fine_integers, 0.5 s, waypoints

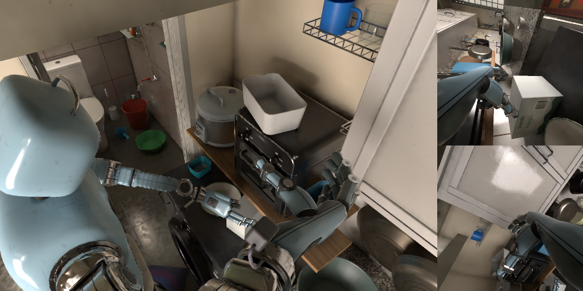R 365 -257 821, 35 93 7, 91 -33 -26, 108, tips 16 23 126, 25 155 127, 7 155 127, -11 156 122, -28 156 103. L 509 98 129, 68 17 -71, -26 96 -1, 108, tips 11 -52 130, 27 -183 112, 6 -185 121, -9 -63 73, -21 -60 64. Camera 104 -436 1145, 39 61 -69, 83 -56 -3
36540,-25717,82112,-14765,-7595,-13159,10800,1608,2282,12634,2492,15526,12730,655,15508,12731,-1141,15581,12247,-2798,15590,10295,50922,9782,12869,-3197,23460,1127,10800,1133,-5200,12960,2676,-18315,11204,601,-18532,12057,-919,-6270,7350,-2085,-6024,6357

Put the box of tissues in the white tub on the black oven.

36548,-25701,82102,-14770,-7593,-13158,10800,1608,2282,12634,2493,15526,12730,655,15507,12731,-1141,15580,12247,-2798,15591,10295,53495,10618,9961,-3194,23463,1131,10800,1124,-5217,12959,2674,-18277,11147,603,-18542,12052,-923,-6274,7301,-2041,-6021,6354
